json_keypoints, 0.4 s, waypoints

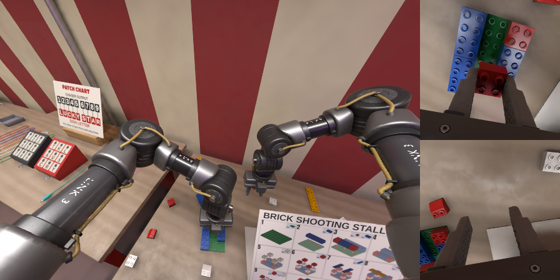R 426 -228 132, 0 0 -100, -17 -98 0, 46. L 330 -49 76, 0 0 -100, -12 -99 0, 30. Base. Head -6 40. Camera 134 -9 690, 76 -8 -64, -10 -99 0
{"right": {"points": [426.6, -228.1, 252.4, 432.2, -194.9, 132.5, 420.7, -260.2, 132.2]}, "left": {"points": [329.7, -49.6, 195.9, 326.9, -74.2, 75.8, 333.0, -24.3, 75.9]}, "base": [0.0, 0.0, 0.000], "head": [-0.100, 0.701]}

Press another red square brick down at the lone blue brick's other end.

{"right": {"points": [426.9, -227.8, 252.6, 432.4, -194.8, 132.7, 420.9, -260.1, 132.5]}, "left": {"points": [279.4, -66.6, 171.8, 277.6, -76.4, 51.8, 281.2, -56.5, 51.8]}, "base": [0.1, 0.0, 0.000]}
